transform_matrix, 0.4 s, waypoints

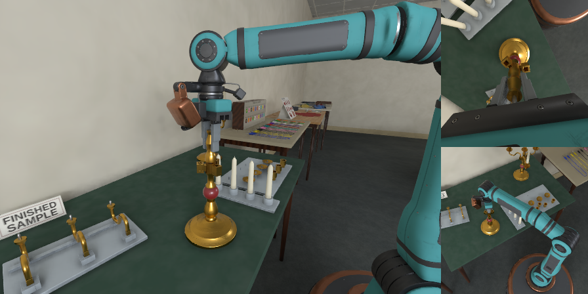R 463 392 265, 0 0 -100, -100 -4 0, 26. Base. Camera 35 679 411, 77 -58 -28, -60 -80 1
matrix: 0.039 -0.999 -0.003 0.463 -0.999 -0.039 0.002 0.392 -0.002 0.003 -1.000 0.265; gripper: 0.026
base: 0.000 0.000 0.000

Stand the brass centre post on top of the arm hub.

matrix: -0.831 -0.557 -0.007 0.463 -0.557 0.831 -0.005 0.392 0.009 0.000 -1.000 0.265; gripper: 0.000
